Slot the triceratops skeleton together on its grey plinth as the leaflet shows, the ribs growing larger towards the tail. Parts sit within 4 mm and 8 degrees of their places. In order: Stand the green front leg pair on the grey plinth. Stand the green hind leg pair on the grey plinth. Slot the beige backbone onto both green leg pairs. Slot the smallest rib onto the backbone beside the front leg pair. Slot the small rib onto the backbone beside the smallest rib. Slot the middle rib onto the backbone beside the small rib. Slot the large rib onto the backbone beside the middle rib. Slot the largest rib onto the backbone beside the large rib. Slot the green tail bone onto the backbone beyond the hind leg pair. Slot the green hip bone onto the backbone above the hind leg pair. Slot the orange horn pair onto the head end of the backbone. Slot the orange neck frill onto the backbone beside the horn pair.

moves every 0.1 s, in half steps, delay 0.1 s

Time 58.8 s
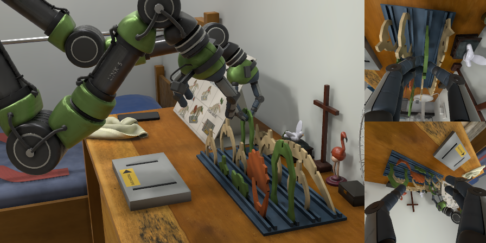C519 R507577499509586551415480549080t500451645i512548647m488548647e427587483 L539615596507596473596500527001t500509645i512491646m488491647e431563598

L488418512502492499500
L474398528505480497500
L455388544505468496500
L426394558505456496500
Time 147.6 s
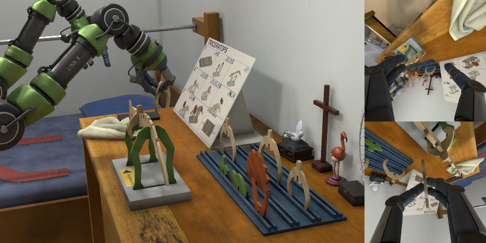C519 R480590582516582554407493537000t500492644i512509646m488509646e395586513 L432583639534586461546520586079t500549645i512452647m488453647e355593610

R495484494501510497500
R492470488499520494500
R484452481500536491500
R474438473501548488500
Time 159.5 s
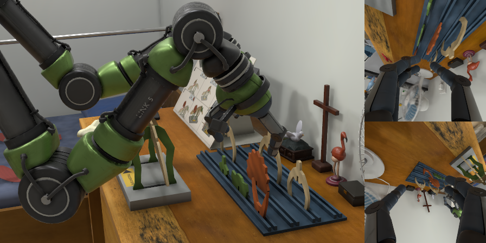C519 R522583465510586551415480549080t500451646i512547646m488547646e441593449 L534600556511586450587516547019t500519646i512482646m488482647e433582565

L585530399505522487500
L579528402506520484500
L570528406506518484500
L557530421506514484500
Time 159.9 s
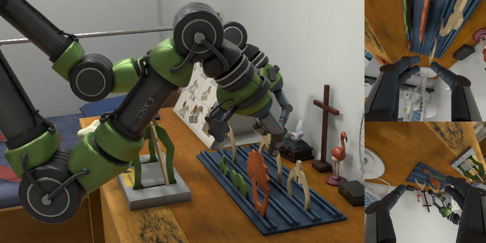C519 R523583464509586551415480549080t500451646i512547646m488547646e441593449 L551607538511586451594508534019t500519646i512482646m488482647e444573558

L543530437505512487500
L527532458502508490500
L516530474501504493500
L506522488
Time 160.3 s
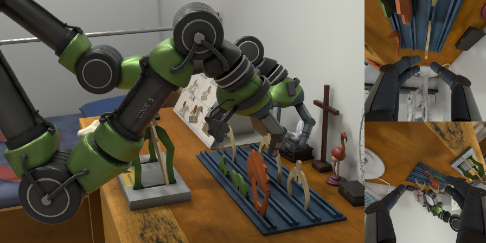C519 R522583464509586551415480549080t500451646i512547646m488547646e441593449 L558611528513587452596502528019t500519646i512482646m488482647e447569554

hold
hold
hold
hold
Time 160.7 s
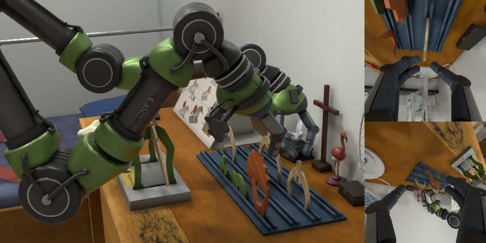C519 R522583464509586551415480549080t500451646i512547646m488547646e441593449 L559614526514587452596500528019t500519646i512482646m488482647e447568554

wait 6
L495508503500502500500
L495520503t500497500i500503500m500503500
L495530503t500495498i500503499m500504499
L495534503t500497500i500503500m500503500
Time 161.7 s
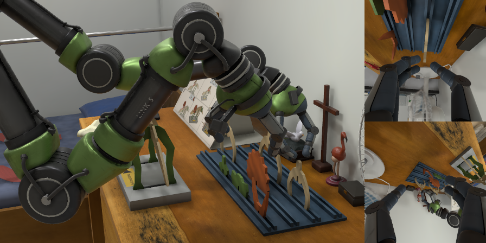C519 R522583464509585551415480549080t500451646i512547646m488547646e441593449 L559616526514587452596500527018t500518646i512483646m488483647e447569554

L496532502t500494498i500504499m500505499
L496530502t500500501i500501501m500500501
L496518502
hold
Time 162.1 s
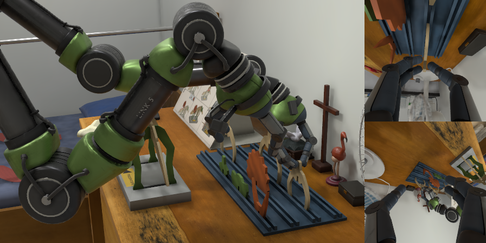C519 R522583464509586551415480549080t500451646i512547646m488547646e441593449 L559622527513587452596500527010t500514645i512486646m488487647e448568554

Lm500499500
Lt500496500i500505500m500505500
Lt500495500i500506500m500506500
Lt500495500i500506500m500506500
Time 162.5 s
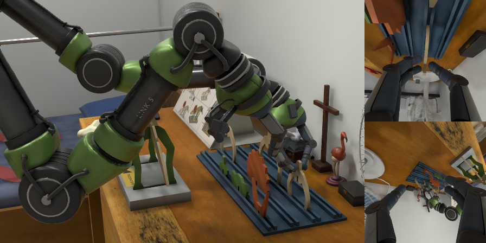C519 R522583464509586551415480549080t500451646i512547646m488547646e441593449 L559623527513587452596500527011t500514646i512487647m488486647e447569554

Lt500495500i500506500m500506500
Lt500496498i500504498m500504498
Lt500489494i500509495m500509495
Lt500482490i500514493m500514493
Lt500481490i500515493m500515493
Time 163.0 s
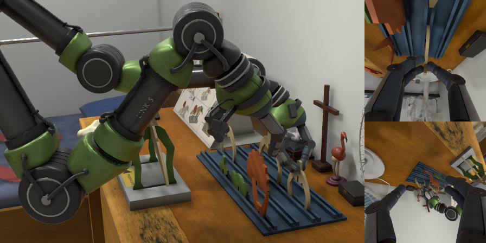C519 R522583464509586551415480549080t500451646i512547646m488547646e441593449 L559623527513587452596500527002t500510645i512491647m488492647e447569554

Li500515493
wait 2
L498482501
L495464498
L486444485504500498500
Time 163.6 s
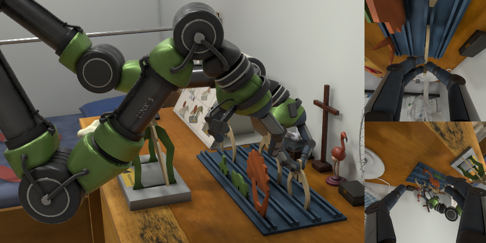C519 R522583464509586551415480549080t500451646i512547646m488547646e441593449 L559621526513587452596500527000t500509645i512492646m488492646e447569554

L469432468509500496500
L443418454517494494500
L417406456521486492500
L394402478522476490500
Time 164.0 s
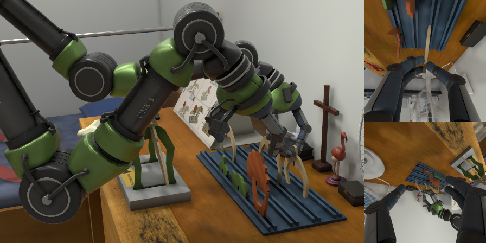C519 R523583464509586551415480549080t500451646i512547646m488547646e441593449 L553610521516589458596496528000t500509644i512492646m488492646e443573551

L383404510517468490500
L379414545514462491500
L382424568508460494500
L393440578505462497500
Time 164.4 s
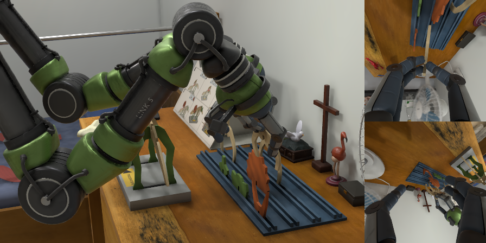C519 R522583464509585551415480549080t500451646i512547646m488547646e441593449 L535595523529591471588486545000t500509644i512492646m488492646e429584547

L407452578502466499500
L426466567501472502500
L445478551499480503500
L466488532
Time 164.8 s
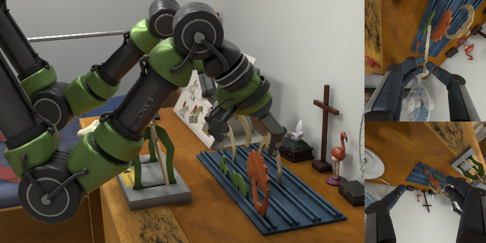C519 R522583465509586551415480549080t500451646i512547646m488547646e442593449 L520587535535591478578485561000t500509644i512492646m488492646e419590550

hold
L495498507501498502500
hold
hold
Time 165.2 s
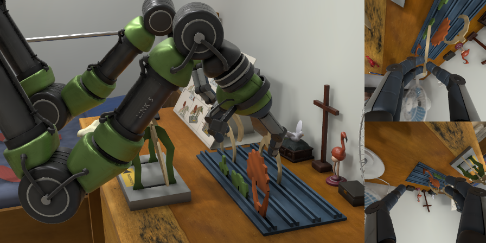C519 R522583464509586551415480549080t500451646i512547646m488547646e442593449 L517586538534592479576486563000t500509644i512492646m488492646e418591551

hold
R496494502 L496494502
R496480502e502482499 L496482502e500482500
R496462502e503464501 L496462502e500464500
R498444501e504448500 L498446501e503448501
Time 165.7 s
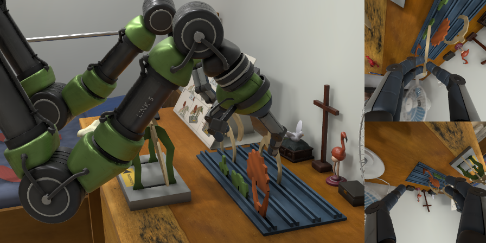C519 R522582464509586551415480549080t500451646i512547646m488547646e442593449 L517585538534592479576486563000t500509644i512492646m488492646e418590550

R496436500e506444499 L496438502e506444499
R496436500e509444500 L496436502e506444499
R496446502e503448501 L496446502e502446499
R498464501e494456501 L498462501e494454501
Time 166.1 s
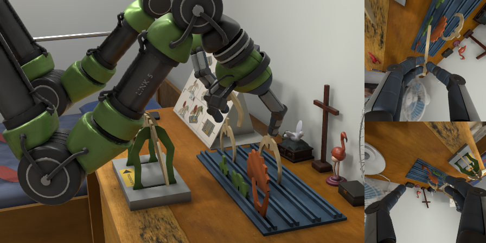C519 R522572464510586551415480549080t500451646i512547646m488547646e443584449 L517575538534592479576486563000t500509644i512492646m488492646e418581550

hold
R496494502
hold
hold
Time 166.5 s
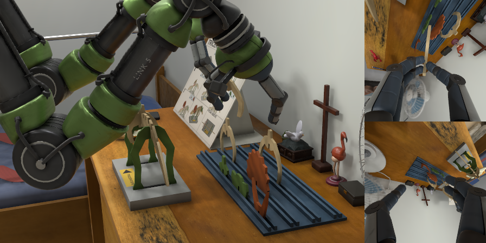C519 R522568464509586551415480549080t500451646i512547646m488547646e441578449 L517571538534592479576486563000t500509644i512492646m488492646e417575551

hold
L480490505505498497500
L463480511512498497500
L435470518518494496500
L415462526522488496500
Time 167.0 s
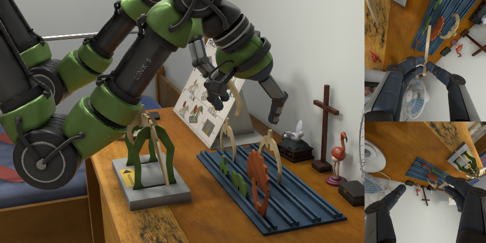C519 R522568464509586551415480549080t500451646i512547646m488547646e441578449 L515570539535592482575483563000t500509644i512492646m488492646e416576550

L390464535522480496500
L374468543518472496500t500483491i500516492m500516492
L364482550507460497500
L364498554496450495500
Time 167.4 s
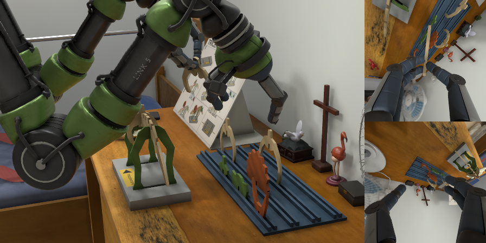C519 R522568464509585551415480549080t500451646i512547646m488547646e441578449 L499564544539592497569473568000t500509644i512492646m488492646e407580550

L378520555482442495500
L395536553475438494500
L419552548468434493500
L439562545467432491500
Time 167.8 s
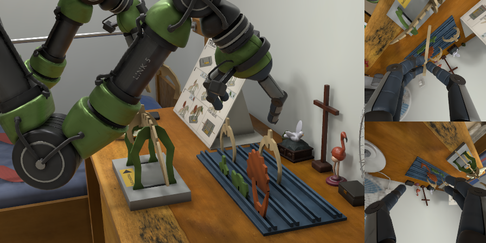C519 R522568464509585551415480549080t500451646i512547646m488547646e441578449 L479566553542591503544477587000t500509644i512492646m488492646e392583553

L458572542467434491500
L468576540471436490500
L476574538473442491500
L483570533478448491500
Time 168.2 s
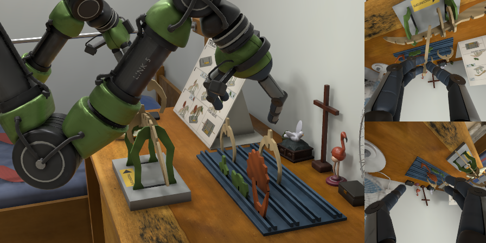C519 R522568465509586551415480549080t500451646i512547646m488547646e441578449 L470577560546589502506494600000t500509644i512492646m488492646e380585557

L488558526483460493500
L492548520489470496500
L494528512
L496514506497492499500
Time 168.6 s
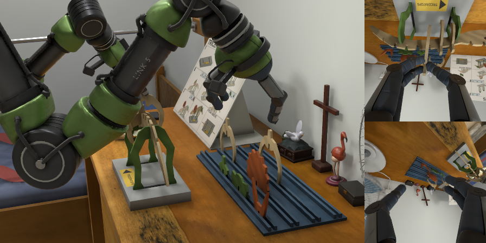C519 R522568465509586551415480549080t500451646i512547646m488547646e442578449 L468588565549587505480505598000t500509644i512492646m488492646e373585559

L496504502
hold
hold
hold
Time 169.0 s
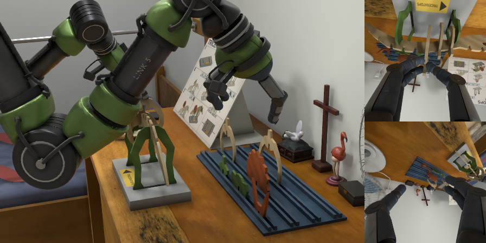C519 R522568465509586551415480549080t500451646i512547646m488547646e441578449 L468590566549587506476507597000t500509644i512492646m488492646e372585559

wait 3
L499500498
hold
hold
Lt500484492
hold
hold
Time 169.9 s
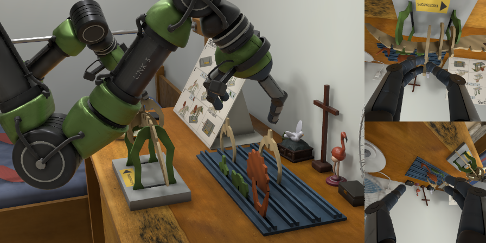C519 R522568465509586551415480549080t500451646i512547646m488547646e441578449 L468590566549587506477507597000t500509644i512492646m488492646e372585559

L496500502
L496502502
L496508502
L496516502
L496520502
L496520502
